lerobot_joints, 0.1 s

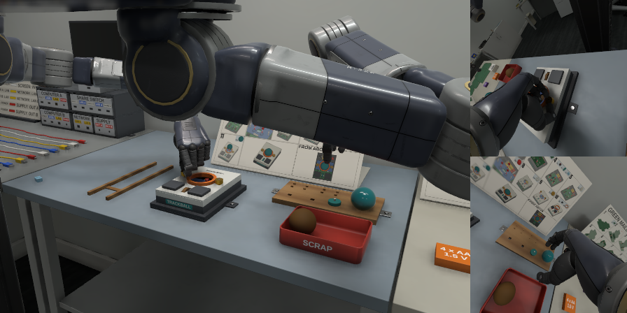R joints 78 81 -79 117 64 -74 38, 458 -294 153, 0 0 -100, 100 0 0, 63, tips 15 8 124, 24 85 125, 7 86 126, -10 40 66, -21 40 59. L joints 26 80 -95 76 119 -80 -88, 425 40 49, 0 0 -100, 68 73 0, 5, tips 18 -32 106, 18 -60 107, 7 -44 68, -10 -40 61, -21 -40 55. Torso joints 520. Base. Camera -270 -466 382, 83 45 -32, 48 -88 0
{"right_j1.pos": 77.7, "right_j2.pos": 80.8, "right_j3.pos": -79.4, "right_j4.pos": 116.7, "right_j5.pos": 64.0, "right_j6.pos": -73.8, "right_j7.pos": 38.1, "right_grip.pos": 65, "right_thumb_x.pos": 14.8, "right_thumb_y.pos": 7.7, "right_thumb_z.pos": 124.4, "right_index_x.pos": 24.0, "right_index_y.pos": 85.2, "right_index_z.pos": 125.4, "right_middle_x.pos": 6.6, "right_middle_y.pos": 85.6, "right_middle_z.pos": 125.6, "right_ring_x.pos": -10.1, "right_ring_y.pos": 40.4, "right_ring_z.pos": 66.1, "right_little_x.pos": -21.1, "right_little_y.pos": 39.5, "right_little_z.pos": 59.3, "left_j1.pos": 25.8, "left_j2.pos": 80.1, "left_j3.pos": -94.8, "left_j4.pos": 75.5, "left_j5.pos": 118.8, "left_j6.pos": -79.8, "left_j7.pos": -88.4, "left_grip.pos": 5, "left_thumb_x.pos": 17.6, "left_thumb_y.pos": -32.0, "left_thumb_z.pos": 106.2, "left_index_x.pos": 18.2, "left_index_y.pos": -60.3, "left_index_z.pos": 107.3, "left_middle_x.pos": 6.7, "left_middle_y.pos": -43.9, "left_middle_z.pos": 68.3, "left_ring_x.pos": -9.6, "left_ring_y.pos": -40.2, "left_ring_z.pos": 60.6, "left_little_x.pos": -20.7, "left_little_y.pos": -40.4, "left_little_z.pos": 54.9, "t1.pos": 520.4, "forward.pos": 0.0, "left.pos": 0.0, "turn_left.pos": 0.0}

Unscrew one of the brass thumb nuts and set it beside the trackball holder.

{"right_j1.pos": 77.5, "right_j2.pos": 81.1, "right_j3.pos": -79.1, "right_j4.pos": 116.6, "right_j5.pos": 64.3, "right_j6.pos": -74.0, "right_j7.pos": 38.0, "right_grip.pos": 65, "right_thumb_x.pos": 14.8, "right_thumb_y.pos": 7.8, "right_thumb_z.pos": 124.4, "right_index_x.pos": 23.9, "right_index_y.pos": 85.1, "right_index_z.pos": 125.4, "right_middle_x.pos": 6.7, "right_middle_y.pos": 86.2, "right_middle_z.pos": 125.5, "right_ring_x.pos": -10.2, "right_ring_y.pos": 40.4, "right_ring_z.pos": 65.7, "right_little_x.pos": -21.5, "right_little_y.pos": 39.5, "right_little_z.pos": 58.7, "left_j1.pos": 35.8, "left_j2.pos": 81.1, "left_j3.pos": -97.9, "left_j4.pos": 88.4, "left_j5.pos": 113.6, "left_j6.pos": -61.0, "left_j7.pos": -62.2, "left_grip.pos": 0, "left_thumb_x.pos": 17.9, "left_thumb_y.pos": -36.9, "left_thumb_z.pos": 104.1, "left_index_x.pos": 19.2, "left_index_y.pos": -55.2, "left_index_z.pos": 105.7, "left_middle_x.pos": 6.7, "left_middle_y.pos": -43.9, "left_middle_z.pos": 66.2, "left_ring_x.pos": -9.6, "left_ring_y.pos": -40.2, "left_ring_z.pos": 58.2, "left_little_x.pos": -20.8, "left_little_y.pos": -40.2, "left_little_z.pos": 53.4, "t1.pos": 518.3, "forward.pos": -0.2, "left.pos": 0.0, "turn_left.pos": 0.0}
